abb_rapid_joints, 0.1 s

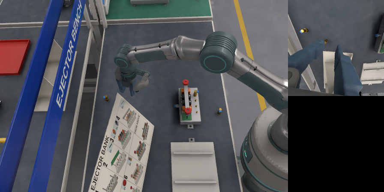R joints 11 54 64 0 62 -89, 722 -132 150, -1 0 -100, -98 21 1, 35. Torso joints 269. Base. Camera 469 581 1227, 15 -54 -83, -98 -18 -6
MoveAbsJ [10.9,54.1,63.8,0.2,62.3,-88.6], vmax, fine, tool0;
g_MoveTo 34.5;
Set_torso [269.4];
Set_base [0.0,0.0,0.0];

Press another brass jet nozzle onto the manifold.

MoveAbsJ [9.6,61.0,54.7,0.1,64.0,-111.2], vmax, fine, tool0;
Set_base [0.0,0.1,0.0];
